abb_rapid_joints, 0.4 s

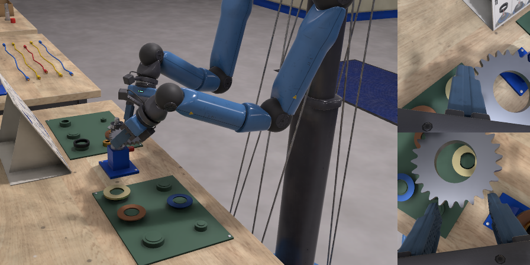R joints -12 7 114 12 -97 157, 522 -74 187, 34 28 -90, 64 -77 0, 61. L joints -12 16 95 26 -74 143, 618 4 189, 46 -53 -71, -76 -65 -1, 0. Torso joints 801. Base. Camera 1062 1208 782, -46 -79 -40, -87 49 3
T_ROB_R: MoveAbsJ [-12.2,7.4,113.8,11.8,-97.5,156.8], vmax, fine, tool0;
T_ROB_R: g_MoveTo 60.8;
T_ROB_L: MoveAbsJ [-12.1,15.7,94.9,26.2,-73.7,143.3], vmax, fine, tool0;
T_ROB_L: g_MoveTo 0.0;
Set_torso [801.4];
Set_base [0.0,0.0,0.0];

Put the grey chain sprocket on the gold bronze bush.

T_ROB_R: MoveAbsJ [-3.1,5.0,121.5,13.9,-102.7,154.6], vmax, fine, tool0;
T_ROB_R: g_MoveTo 60.0;
T_ROB_L: MoveAbsJ [-20.5,20.1,92.8,25.1,-75.5,146.7], vmax, fine, tool0;
Set_base [0.1,-0.1,0.0];
